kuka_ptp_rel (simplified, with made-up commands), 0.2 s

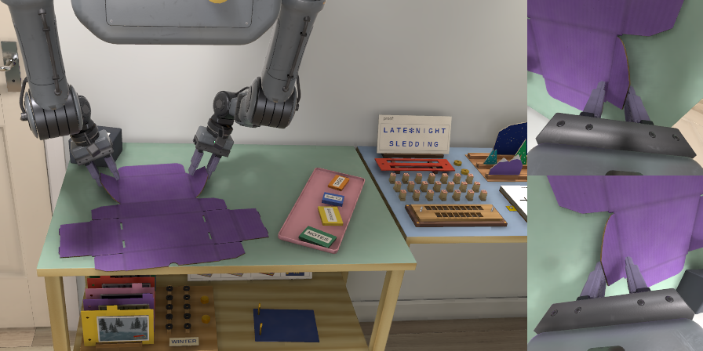R joints 3 -7 9 67 -37 -69 24, 404 -114 35, -2 35 -94, -5 94 35, 36. L joints 1 -6 10 70 -40 -67 30, 394 133 35, 2 -35 -94, -4 94 -35, 36. Torso joints 728. Base. Camera -1019 105 870, 83 -23 -50, -22 -97 8

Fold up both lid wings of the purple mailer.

R: PTP_REL {A1 0.48, A2 -3.37, A3 6.22, A4 0.32, A5 -5.59, A6 -1.49, A7 -0.13}
R: GRIP(36.0)
L: PTP_REL {A1 0.61, A2 -3.18, A3 5.55, A4 0.21, A5 -5.78, A6 -0.87, A7 0.35}
L: GRIP(36.0)
